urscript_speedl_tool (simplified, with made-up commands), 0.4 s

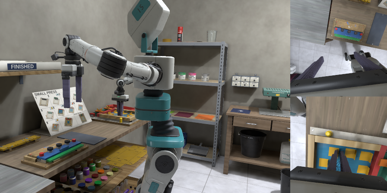R -186 444 1847, 0 100 0, -91 0 41, 12. L -311 196 1036, 0 100 0, 7 0 100, 128. Base. Camera 1275, 0 15 99, 100 -3 0

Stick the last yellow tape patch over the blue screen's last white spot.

right: speedl(in_tool([0.000, -0.002, -0.048, 0.00, 0.00, 0.00]), a=5)
right: rq_move(231)
left: speedl(in_tool([0.000, 0.000, 0.000, 0.00, 0.00, 0.00]), a=5)
left: rq_move(0)
set_base([0.000, 0.000, 0.000])
